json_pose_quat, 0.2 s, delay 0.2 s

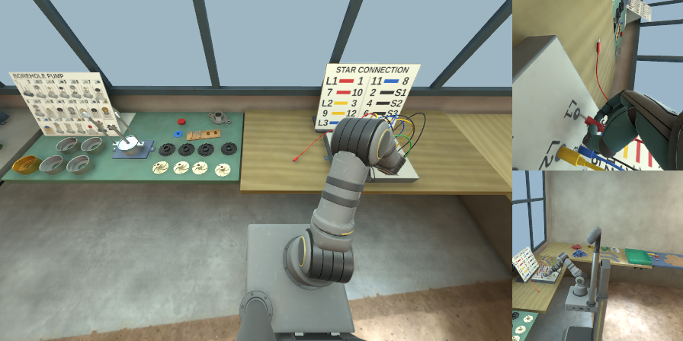R 487 -246 65, 60 -35 -72, 50 87 0, 3, tips 17 26 90, 16 45 92, 6 38 53. Base. Head 0 57. Camera 10 158 664, 54 0 -84, 0 -100 0
{"arm": {"position": [0.487, -0.246, 0.065], "rotation": [0.361, 0.238, 0.896, -0.097], "gripper": 0.003, "thumb": [0.017, 0.026, 0.090], "index": [0.016, 0.045, 0.092], "middle": [0.006, 0.038, 0.053]}, "base": [0.000, 0.000, 0.000], "head": [-0.002, 0.999]}

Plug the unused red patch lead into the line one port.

{"arm": {"position": [0.486, -0.245, 0.060], "rotation": [0.364, 0.238, 0.895, -0.097], "gripper": 0.000, "thumb": [0.017, 0.029, 0.088], "index": [0.017, 0.038, 0.087]}, "head": [-0.003, 0.999]}
